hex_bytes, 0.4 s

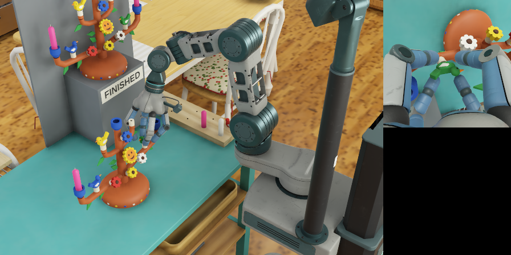R -163 1093 1344, -22 94 -27, -95 -27 -16, 41, tips 0 -30 157, 30 0 157, 0 30 157, -31 0 157. Base. Camera 2072, -1 62 79, 100 1 0

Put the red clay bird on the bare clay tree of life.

81284968F8047F67BFBD4800800800800800800800800800800800800800800800
